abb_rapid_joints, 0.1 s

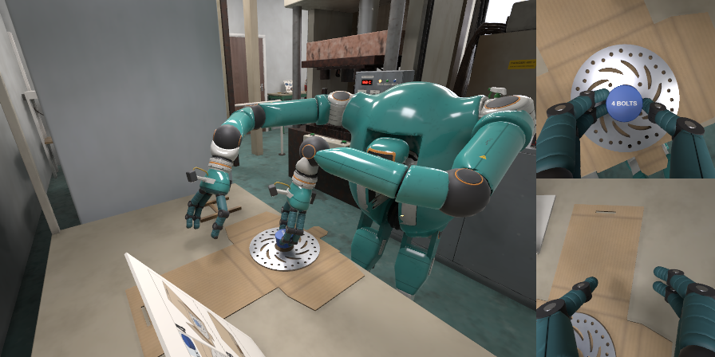R joints 84 59 -66 84 -108 62 -46, 659 -221 91, 50 13 -86, 7 -99 -11, 77, tips 0 -48 146, 12 46 147, -12 46 147. L joints 84 19 -59 87 -122 88 -46, 493 -99 46, 26 -18 -95, -57 -82 0, 42, tips 0 29 145, 12 -30 146, -12 -29 146. Torso joints 467. Base. Camera 932 314 447, -63 -68 -37, -72 69 -3
T_ROB_R: MoveAbsJ [83.7,59.3,-66.0,83.9,-108.0,61.7,-45.9], vmax, fine, tool0;
T_ROB_R: g_MoveTo 77.0;
T_ROB_R: Set_thumb [0.0,-47.7,145.5];
T_ROB_R: Set_index [11.5,46.3,146.8];
T_ROB_R: Set_middle [-11.5,46.5,147.0];
T_ROB_L: MoveAbsJ [83.6,18.7,-59.2,87.4,-122.1,87.8,-46.0], vmax, fine, tool0;
T_ROB_L: g_MoveTo 41.8;
T_ROB_L: Set_thumb [0.0,29.2,145.1];
T_ROB_L: Set_index [11.5,-30.0,146.4];
T_ROB_L: Set_middle [-11.5,-29.5,146.4];
Set_torso [466.5];
Set_base [0.0,0.0,0.0];

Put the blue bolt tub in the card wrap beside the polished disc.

T_ROB_R: g_MoveTo 77.6;
T_ROB_R: Set_thumb [0.0,-48.7,145.5];
T_ROB_R: Set_index [11.5,47.0,146.5];
T_ROB_R: Set_middle [-11.5,47.1,146.2];
T_ROB_L: MoveAbsJ [83.0,18.5,-59.8,87.0,-122.7,87.0,-46.1], vmax, fine, tool0;
T_ROB_L: g_MoveTo 26.9;
T_ROB_L: Set_thumb [0.0,19.1,142.8];
T_ROB_L: Set_index [11.5,-21.7,145.2];
T_ROB_L: Set_middle [-11.5,-22.2,145.1];
